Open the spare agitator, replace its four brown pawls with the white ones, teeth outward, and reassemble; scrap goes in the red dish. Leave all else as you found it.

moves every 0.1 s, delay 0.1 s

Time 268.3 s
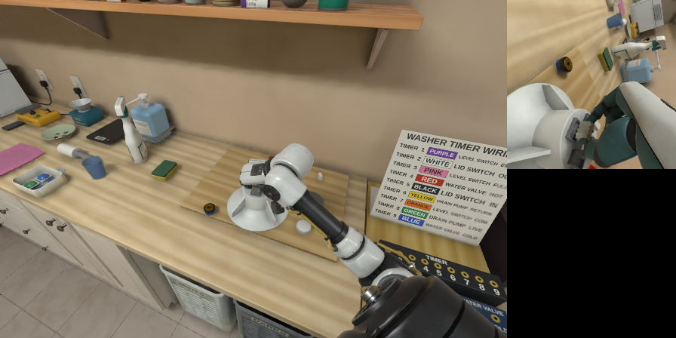C540 R503624375511588546403499524011t515529624i515565625m507545563r490543556l478542551e571616299 E465540

R499504500
R499503499
R498501499
hold
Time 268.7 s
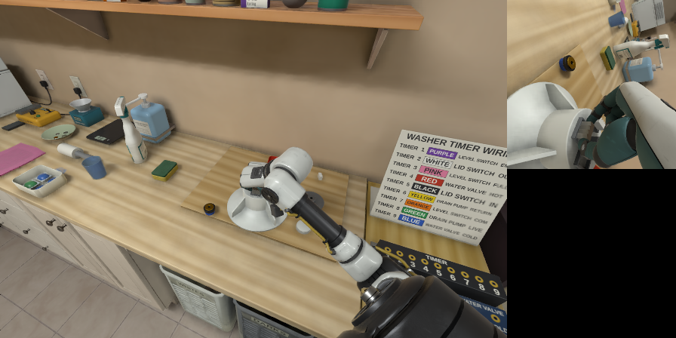C540 R503627375511588546403500524011t514529624i515565625m507545563r490543556l478542551e570618298 E465540

R499499499
hold
hold
hold
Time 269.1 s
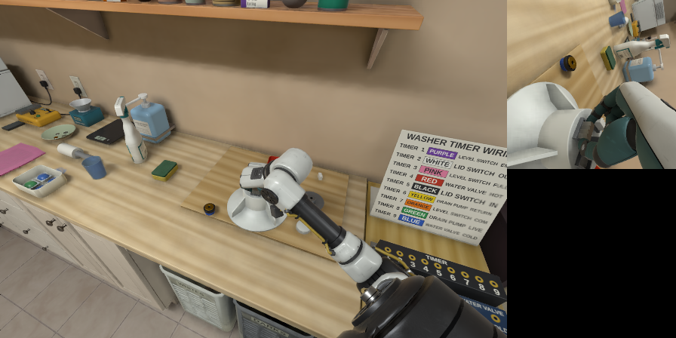C540 R503627375511588546403500524011t514529624i515565625m507545563r490543556l478542551e570618298 E465540

Rt502511497
hold
R499498498
hold
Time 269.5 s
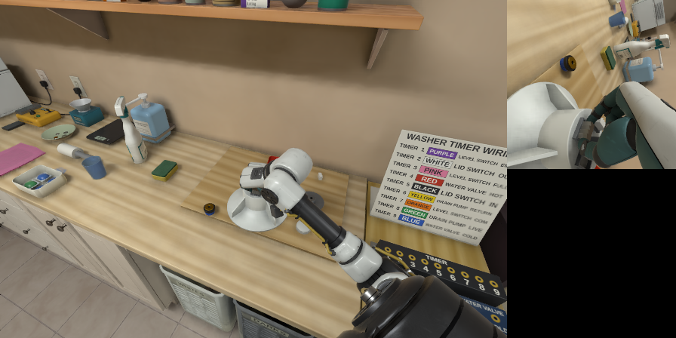C540 R503627375511588546403500524011t515529624i515565625m507545563r490543556l478542551e570618298 E465540

hold
hold
R499498499t501506499i501495499
R499497499t499500500i500499500
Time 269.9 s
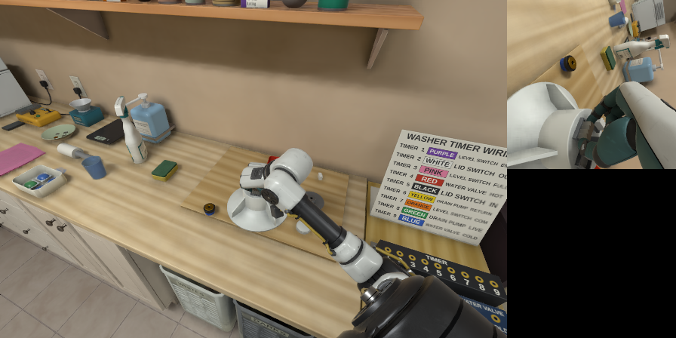C540 R503627375511588546403500524011t515529624i515565625m507545563r490543556l478542551e570618297 E465540

Rt500498500i500502500
Rt500496500i500504500
Rt501495500i500506500m500499503r500499502l500499501
Rm500499506r500496504l500500503
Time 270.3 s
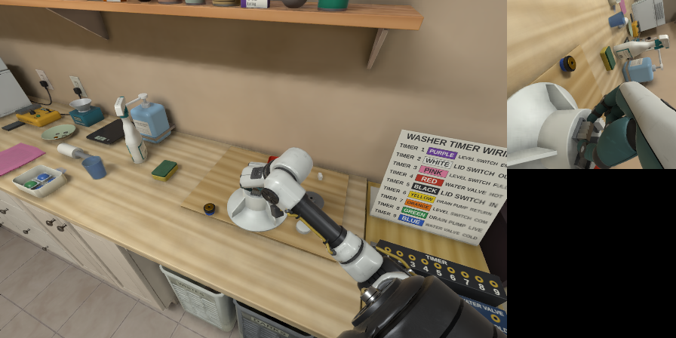C540 R503626375511588546403500524016t514525624i515568625m507545563r490543556l478542551e570618298 E465540

Ri500502500m500500506r500499505l500499504
R499494499t500498500i500501500m500500506r500499503
R499485499m500499505r499501504l501497504
R500471502499502500500m500499504l501498503
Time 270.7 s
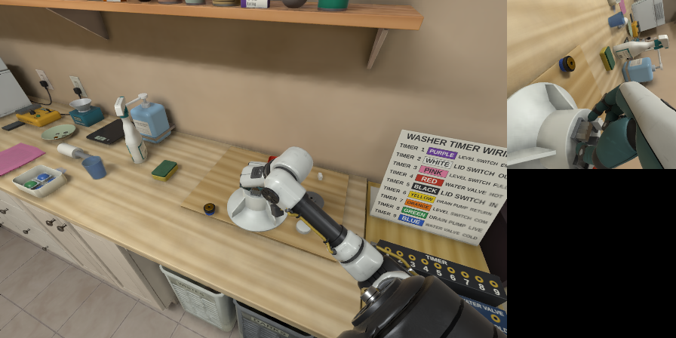C540 R503625375511588546403500524021t515522624i515572626m507544571r490541561l478540555e570618298 E465540

R503456506498506501500r500501503l501499503
R510451514496512501500r500500502
R519456524494518502500l500500502
R526470533492522503500r500499501l500500501
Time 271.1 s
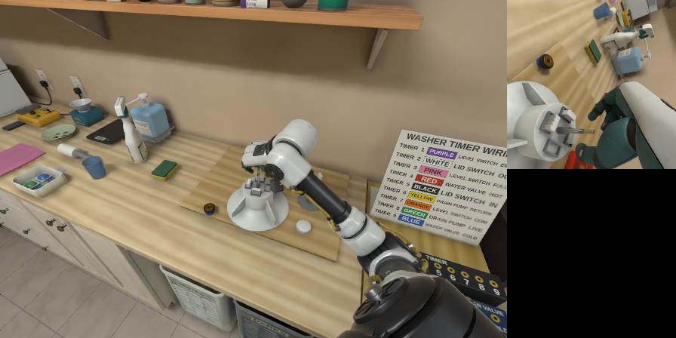C540 R506609379515590540407500536022t515521624i515573626m507543573r490541564l479539559e571610308 E465540

R532483539492524504500r500499501
R536497540493524505500m499500501
R539505539494524505500
R541512536495524506500
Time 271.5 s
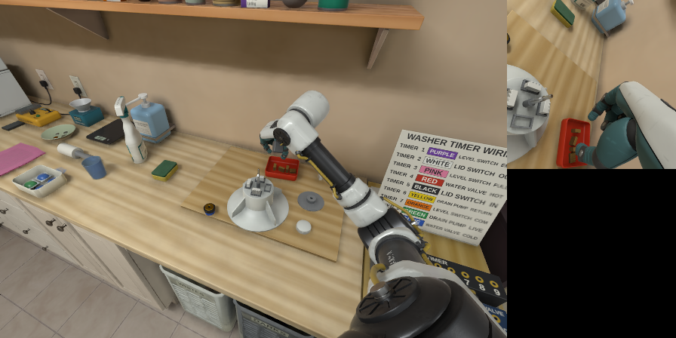C540 R521604394520595523424500565022t515521624i515573626m506543574r490540566l478539560e571601316 E465540

R541517532496524506500
R542523529496524506500
R541528525496524507500
R541531521497524507500
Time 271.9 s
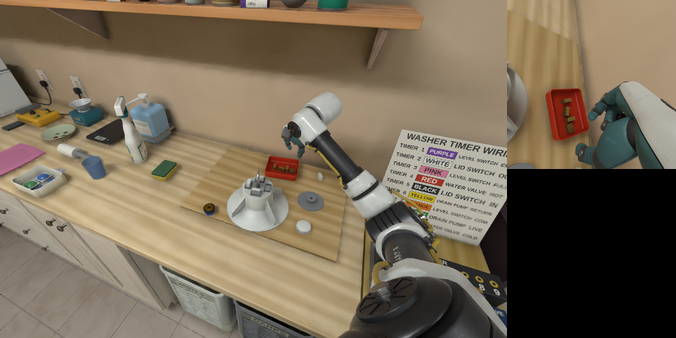C540 R537612407517598509450500587022t515521624i515573626m506543574r490540566l478539560e574597317 E465540

R541534518498524507500
R540536516499524507500
R540537514499524508500
R537537512499521507500
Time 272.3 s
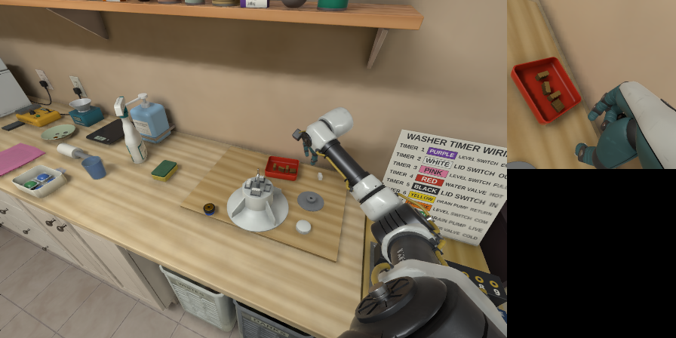C540 R556629416506600500487500599022t515521624i515573626m506543574r490540566l478539560e577597315 E465540

R533536510500516505500
R524531508501510503500
R515523504501505501500
R507513501501502500500
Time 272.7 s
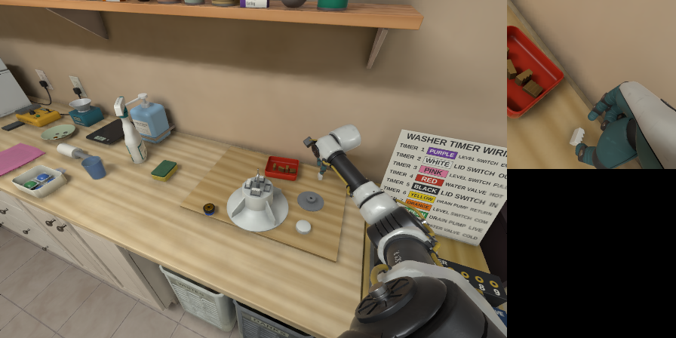C540 R567642420500600500504500600022t515521624i515573626m506543574r490540566l478539560e574599315 E465540

R502505499
hold
R499498499500500500500
hold
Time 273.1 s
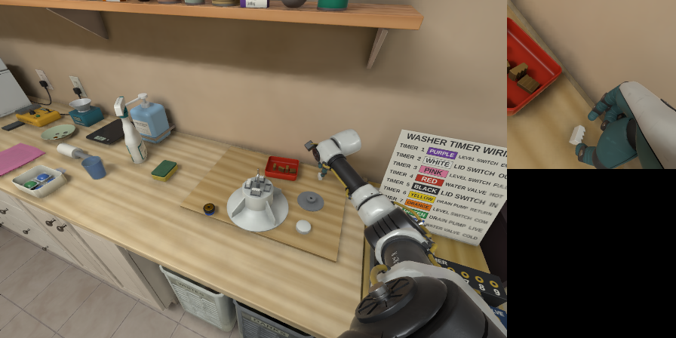C540 R568644420500600500504500600022t515521624i515573626m506543574r490540566l478539560e574600315 E465540

hold
R500498498
hold
R500500498
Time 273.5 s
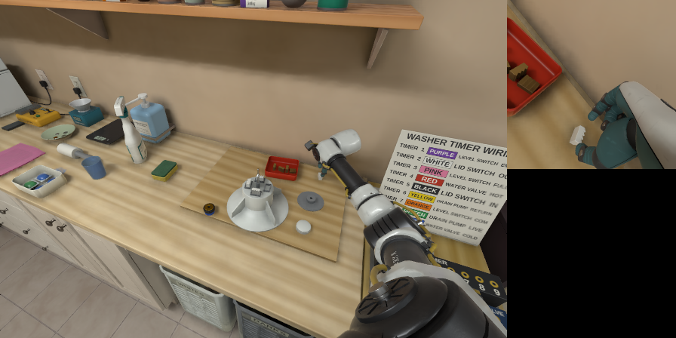C540 R568644420500600500504500600022t515521624i515573626m506543574r490540566l478539560e574600315 E465540

R500504498500499500500
R500509498500498499500
R499510499
R499508499
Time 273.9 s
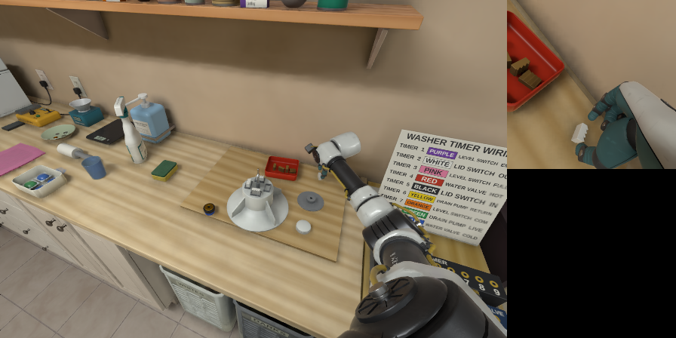C540 R568647420500600500503500600022t515521624i515573626m506543574r490540566l478539560e572601315 E465540

R499506498
R499503498t500505500i500494500
R499501499
Rt500505500i500494500
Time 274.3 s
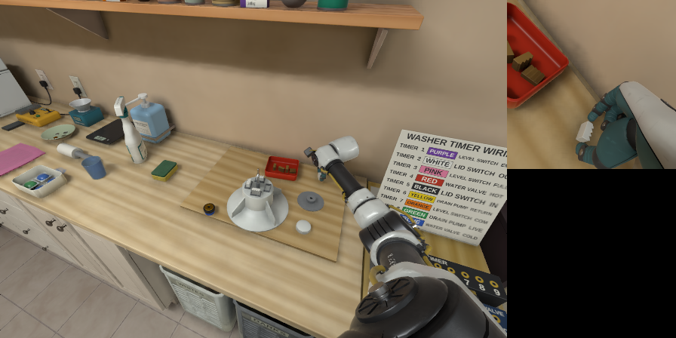C540 R568650420501600500503500600016t515525624i515569626m506543574r490540566l478539560e571602315 E465540

Rt500504500i500494500
R500498498t500504500i500494500
Rt500500499i500498499
Rt500505499i500494498m500500499l501500499
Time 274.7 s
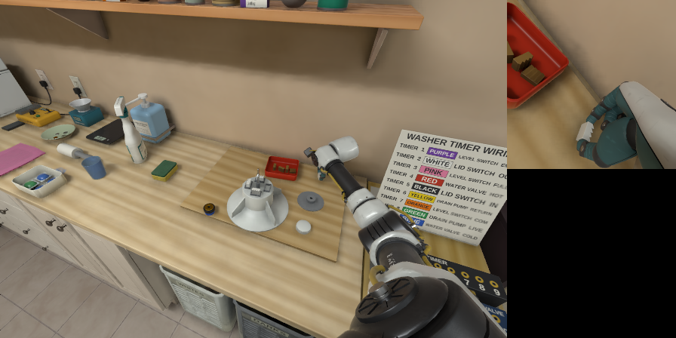C540 R568650420501600500503500600013t515527625i515565626m506543574r490540566l478539560e571602315 E465540

Rt501509498i501491497m501500497r500500497l501500498
Rt501512497i501489497l501500497
Rm500500497r500500497
Rt501512497i502489497m500500497r500500497l501500497
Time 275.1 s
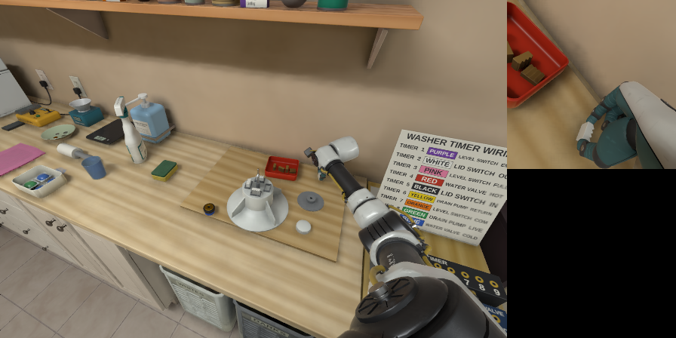C540 R568650420500600500503500600011t515528624i515564625m507543572r490540563l479539557e571602315 E465540

R500497498m500500497
Rm500500497r500500497l500500498
Rm500500497r500501497l500500498
hold
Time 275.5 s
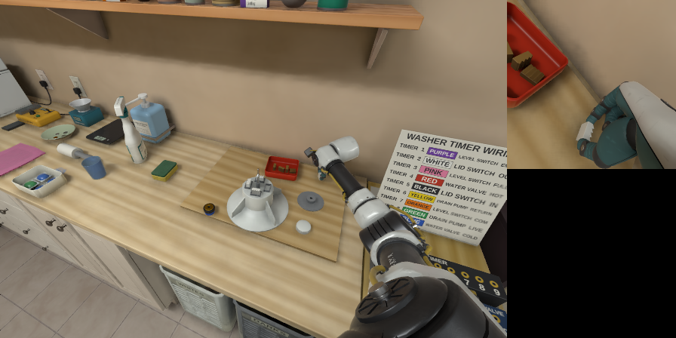C540 R568650420501600500503500600011t515528624i516564625m507544568r490540560l479539554e572602315 E465540

R499497498m500500497r500501498l500501498
R497491497
R493483494
R480475486501502500500m500501498r500501499l500501499
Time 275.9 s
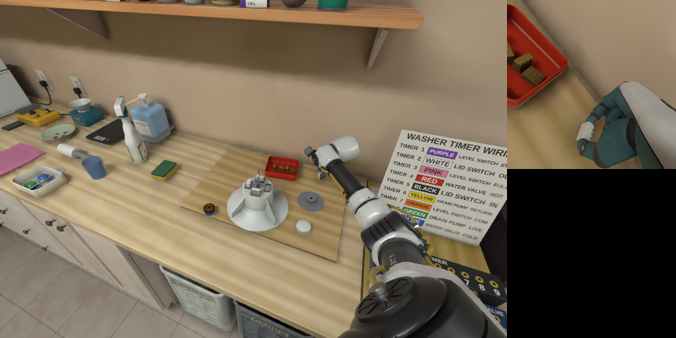C540 R567648419501600500503500600011t515528624i516564625m507544565r490541557l479540552e572602314 E465540

R467472476500503501500
R457471469500504501500
R452473466500505500500r499501499l500501499
R450474465499506500500
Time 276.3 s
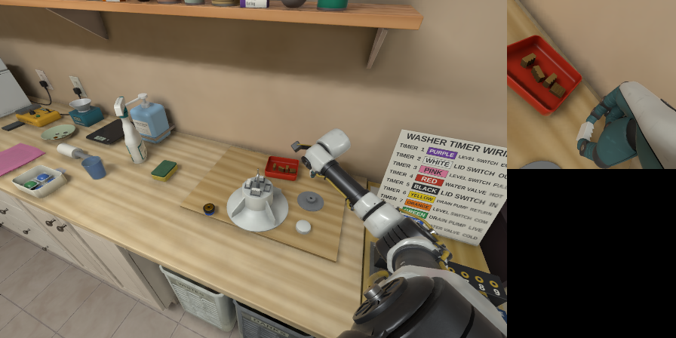C540 R553637410500600501507499600011t515528624i516564625m507545563r490542557l478541551e579601310 E465540

R449475465499506500500
R449474466499505500500
R449475466499505500500
R450475466500505500500
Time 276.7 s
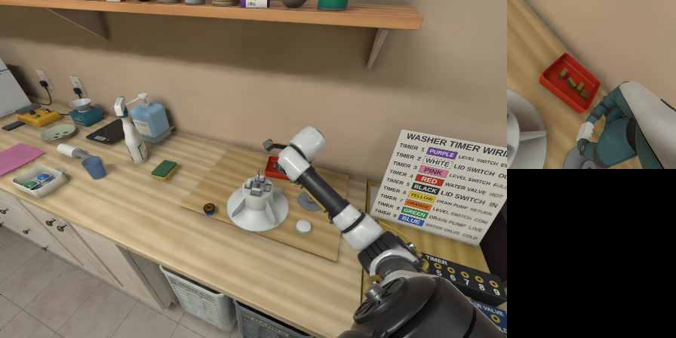C540 R531626394500600501516499599011t515528624i516564625m507545563r490543556l478542551e565613307 E465540

R452478467500505500500
R459485472499504500500
R468493478
R482502487
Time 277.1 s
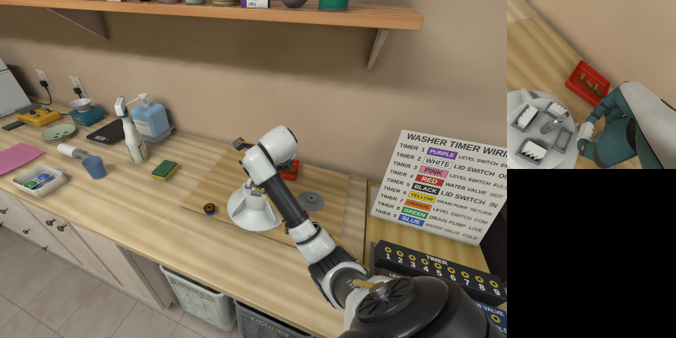C540 R515620383500600500522499598011t515528624i516564625m507545563r490543556l478542551e542622305 E465540

R493507494
hold
R500501499
hold
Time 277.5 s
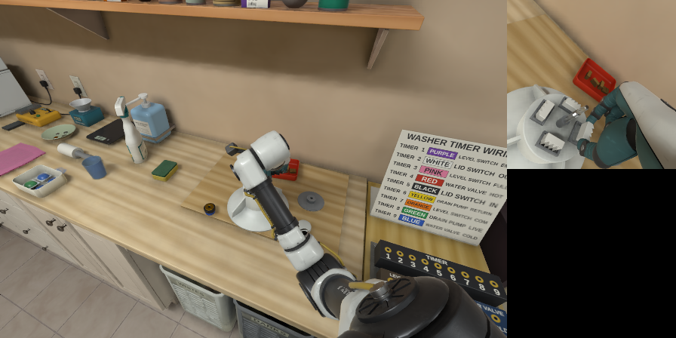C540 R513623381500600500522500598011t515528624i516564625m507545563r490543556l478542551e539624303 E465540

R498498499
hold
R498499499500501500500
R498500500
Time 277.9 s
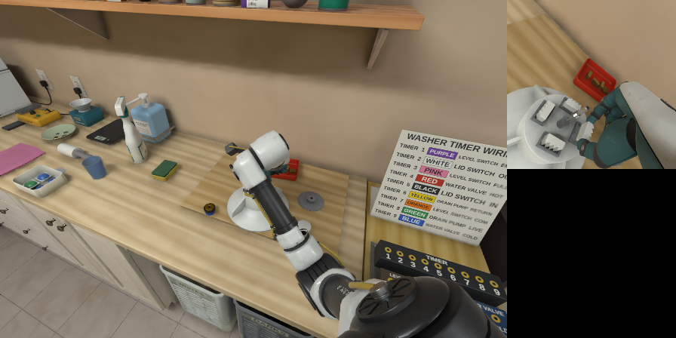C540 R513623382500600500522500598011t515528624i516564625m507545563r490543556l478542551e539624303 E465540

R497502500
R498504500
R499504499
R499504499
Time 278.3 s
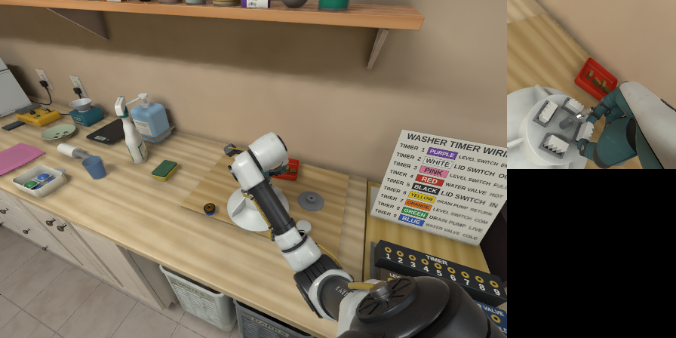C540 R512625382500600500522500597011t515528624i516564625m507545563r490543556l478542551e538624302 E465540

R499503499
R499503498
R499503499500501500500
R499503499
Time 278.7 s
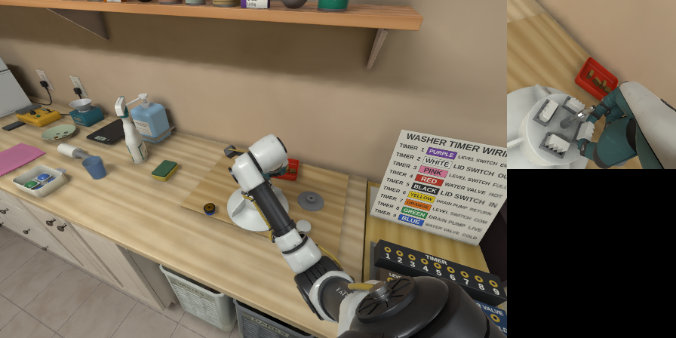C540 R512625382500600501523499597011t515528624i515564625m507545563r490543556l478542551e538624302 E465540

hold
hold
R499501499
R499499499499500500500
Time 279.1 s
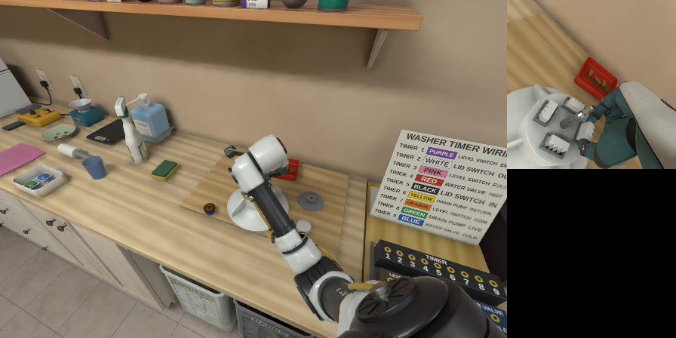C540 R512625382500600501523499597011t514528624i515564625m507545563r490543556l478542551e538624302 E465540

R499498499
R499497499
hold
hold
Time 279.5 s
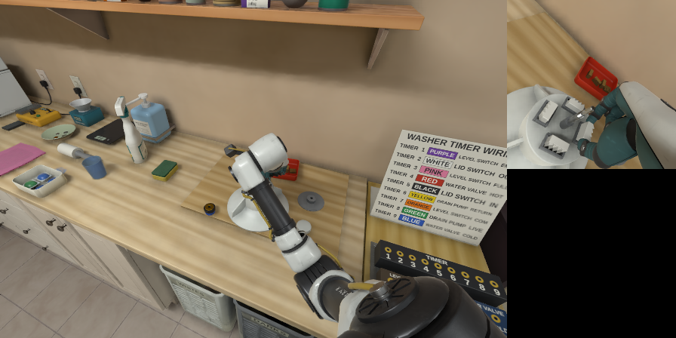C540 R513625382500600500523500597011t515528624i516564625m507545563r490543556l478542551e538624302 E465540

hold
R500499499500499500500
R501500499
R501502499
R501503499
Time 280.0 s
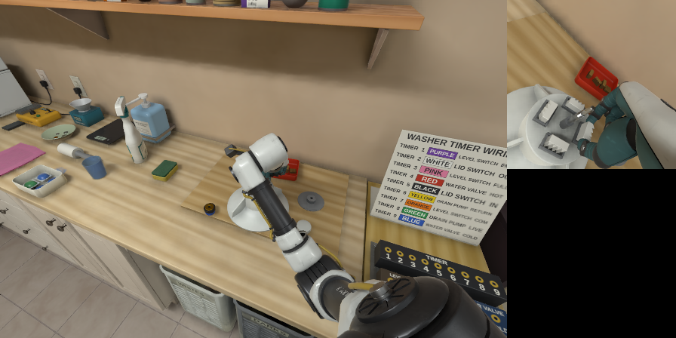C540 R513625382500600500522500597011t515528624i516564625m507545563r490543556l478542551e539624302 E465540

R500502499
R499501499
hold
hold
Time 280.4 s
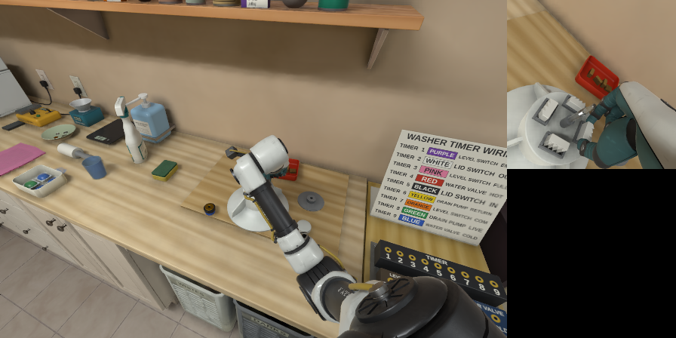C540 R513626382500600500522500597011t515528624i516564625m507545563r490543556l478542551e539624301 E465540

hold
hold
R500498499t501508498i501491498
Rt500503499i500497499
Rt500499500i500501500
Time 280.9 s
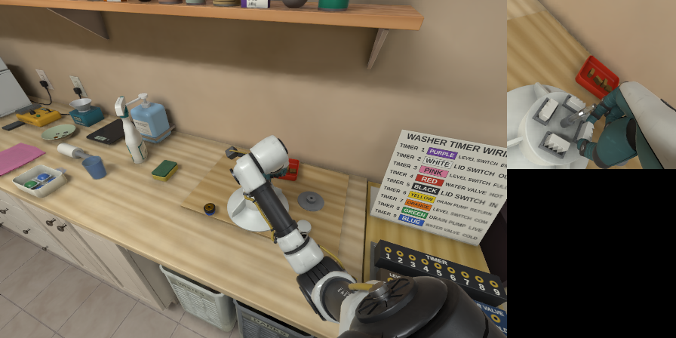C540 R513626382500600500522500597012t515528624i515564625m507545563r490543556l478542551e539624301 E465540

Rt500497500i500503500
Rt500495500i500505500
Rt500494500i500506500m500499505r500498504l501499504
Rt500497500m500498507r500499504l500499503
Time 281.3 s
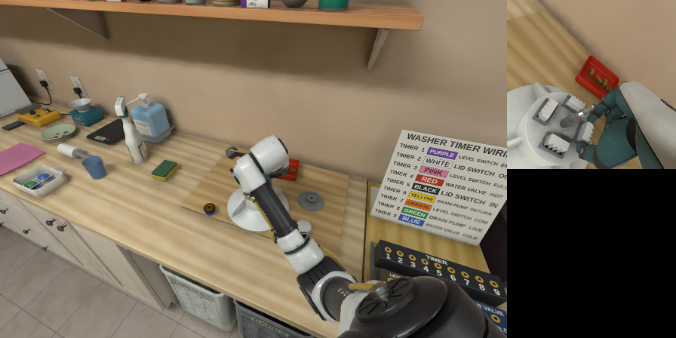C540 R513626382500600500522500597018t515523624i515568625m507544563r490543556l478541551e540624301 E465540

R499497498t500498500i500504500m500499507r500500505l501498505
R499491498t500497500i500505500m500500506r500499505l500499503
R500484499r500499505
R509482501501503501500i500502500m499501503r500499503l501500502
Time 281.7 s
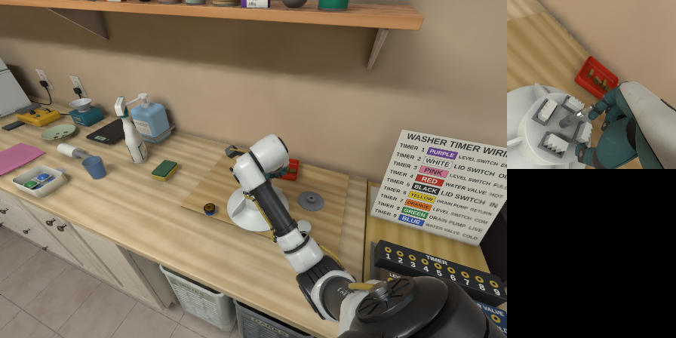C540 R513624382500600499522501597025t515519624i515575625m507543573r490541564l478539556e539624303 E465540

R520486502501507502500r500500502l501500502
R534497504501515503500m500500501
R543507506502522505500l500500502
R546515506503525506500
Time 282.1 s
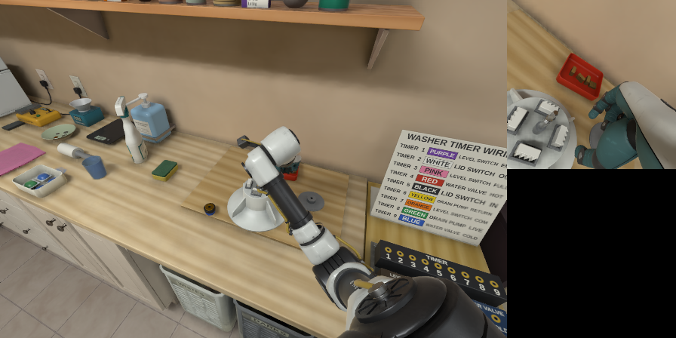C540 R526623384495600502541500591026t515518624i515576625m506543574r490541566l478539559e554619305 E465540

R546519505503526505500
R544524504504526505500
R541527505505526505500
R535528504504523504500
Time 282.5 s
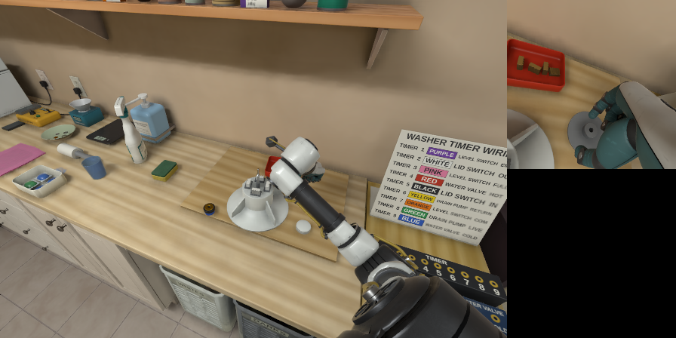C540 R544633387490599510571500570026t515518624i515576625m506543574r490541566l478539559e573614301 E465540

R529527504504520503500
R520523502503514501500
R511517501501507500500
R504509500
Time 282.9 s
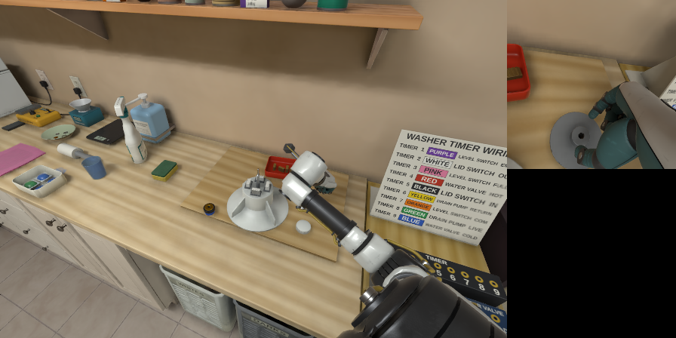C540 R553642389490598516584500554026t515518624i515576625m506543574r490541566l478539559e576613299 E465540

R500503499500501500500
hold
hold
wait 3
R499499500
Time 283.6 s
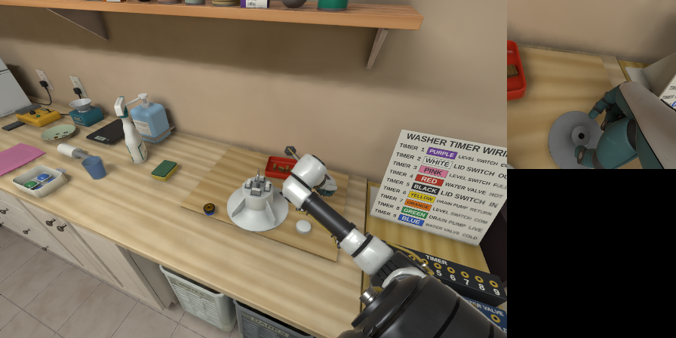C540 R553644389490598516585500553026t515518624i515576625m506543574r490541566l478539559e576614298 E465540

hold
hold
R499498500
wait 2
R498503498501500500500
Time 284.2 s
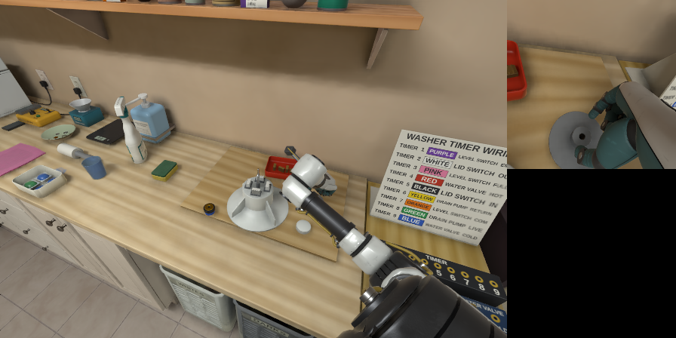C540 R553644389490598516585500553026t515518624i515576625m506543574r490541566l478539559e575614298 E465540

R498507498
R499510498
R499510499
R499508499
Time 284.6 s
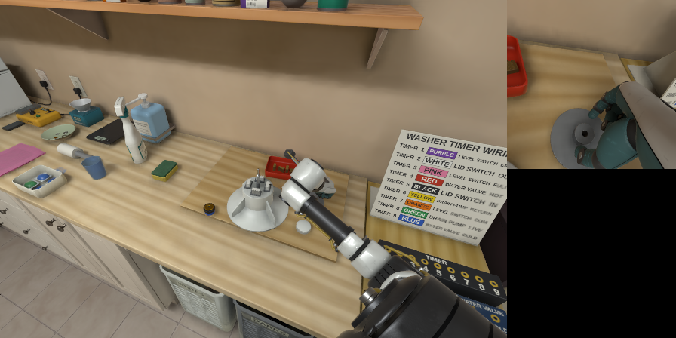C540 R553648389490598516585500553026t515518624i515576625m506543574r490541566l478539559e574616297 E465540

R499505500t500504500i500495500
R499502500
R499501499t500504500i500495500
Rt500503500i500495500
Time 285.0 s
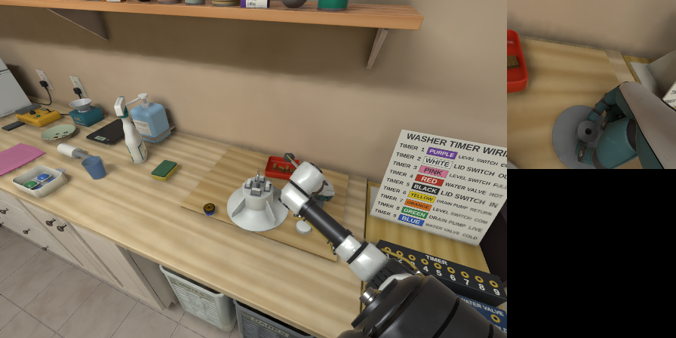C540 R553650389490598516585500553020t515522624i515571626m506543574r490541566l478539559e573617296 E465540

Rt500503500i500495500
Rt500503500i500495500
Rt500503500
Ri500495499
R499494499t501510498i501489497m500500497r500500498l501500498
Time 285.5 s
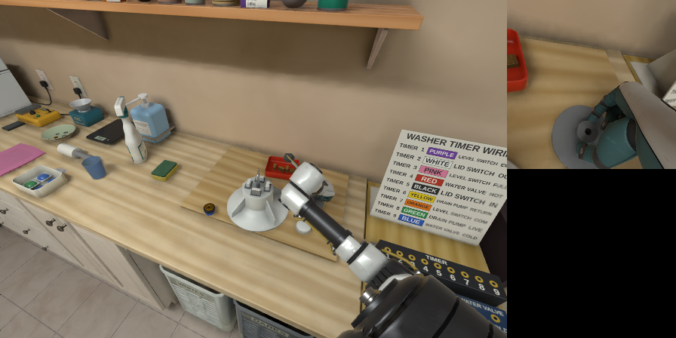C540 R553650389490598516585500553016t515524624i515567626m506543574r490541566l478539559e573617296 E465540

R498487499t501516496i502483495r500500497
R493475499500496500500t501517496m500500497l501501497
R486462499500490500500t501518495i503483495m500500497r500500497
R480454497500484500500m500500497r500500497l501500498
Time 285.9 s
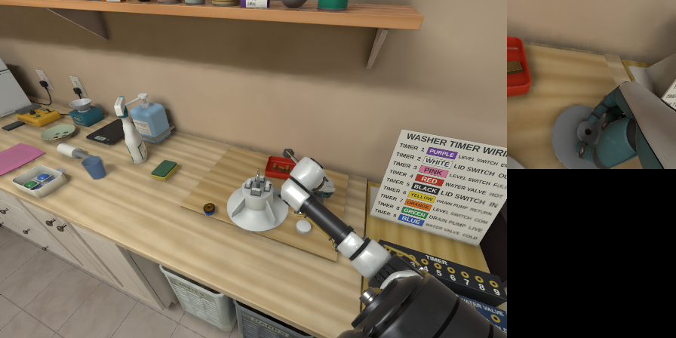C540 R551644389489598516583500556015t515525624i515565625m507543571r490540563l479540557e574615297 E465540

R477452497500479500500m500500497l500500498
R476452497500477500500m500500497r500500497l500500498
R474452497500476500500
R471453497500476500500m500500497r500501497l500501498
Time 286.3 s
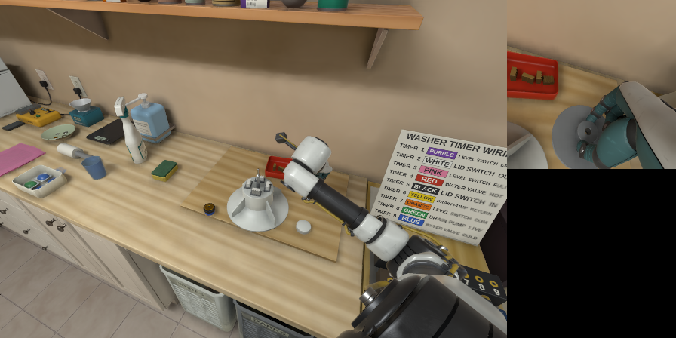C540 R542625388485598512563500578014t515526624i516566626m507544567r490540560l479540554e583605302 E465540

R469455497500476500500
R465459497500477500500
R461462497500477500500t502517496m500501498r500501498l500501498
R456470496500476500500
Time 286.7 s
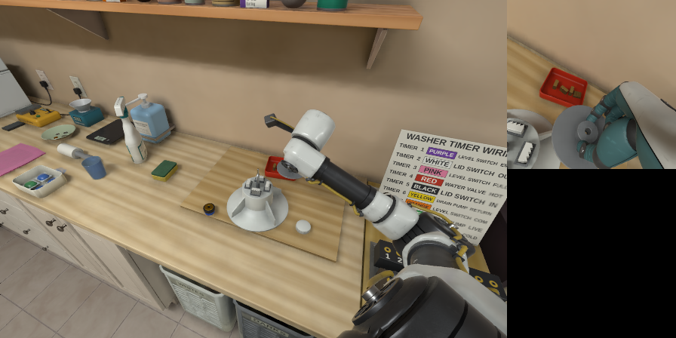C540 R529607386482598507533500594014t515526624i516566626m507544564r490541557l478541552e585596309 E465540

R452480496500476500500
R453492496500479500500
R457501496500484500500
R470507496500491500500
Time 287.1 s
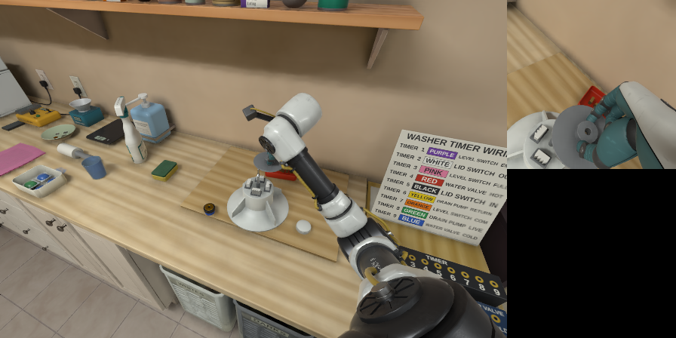C540 R511601384481598501502500600015t515525624i516566626m507545563r490542556l478542551e562608315 E465540

R484510497500496500500
R495508498
R500504499
hold
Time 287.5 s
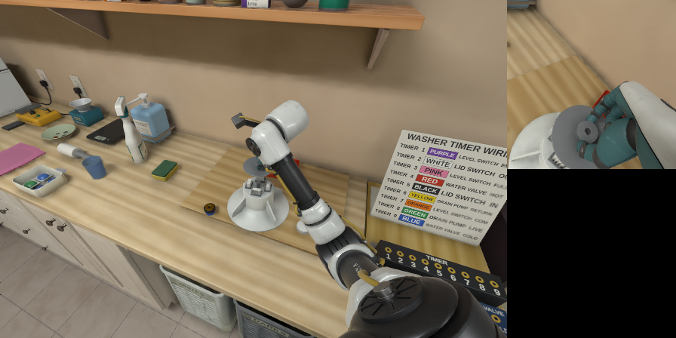C540 R505605383481598499496500600015t515525624i516566626m507545563r490542556l478542551e550614313 E465540

hold
hold
hold
hold
R499505499
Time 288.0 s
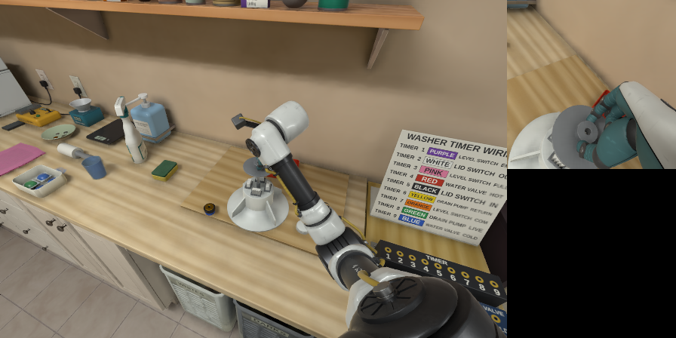C540 R505605383481598499497500600015t515525624i516566626m507545563r490542556l478542551e550614313 E465540

R499512499
R499517499
R499516499
R500516498
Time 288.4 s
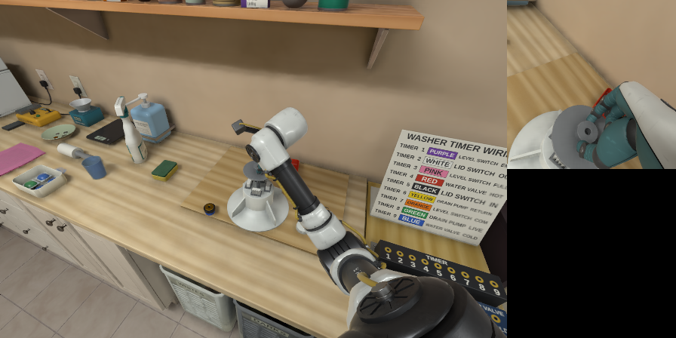C540 R505611384481598499497500600015t515525624i516566626m507545563r490542556l478542551e552616310 E465540

R500516499
R500516499
R499515499
R499511499
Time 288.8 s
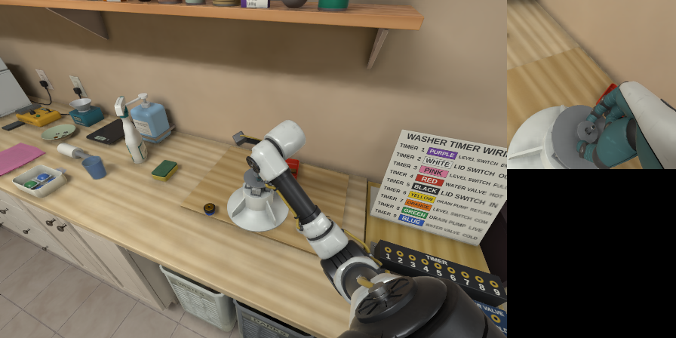C540 R505617384481598499497500600015t515525624i516566626m507545563r490542556l478542551e553618307 E465540

R499507499
Rt503517495r500501500
R499500498
hold
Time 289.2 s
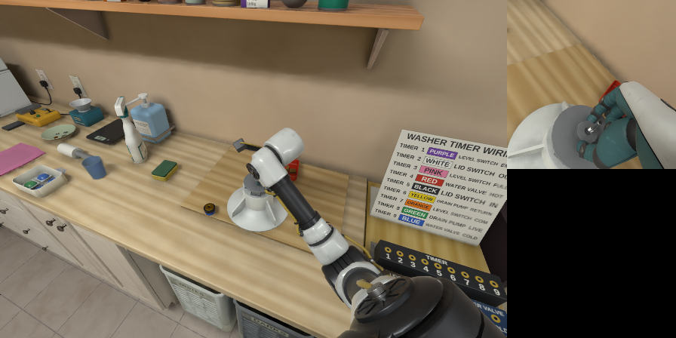C540 R505621384481598499497500600015t516526624i516566626m507545563r490542556l478542551e553620305 E465540

R499499499
hold
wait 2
R499497499t501509498i501491498
R499496499t501500500i500499500
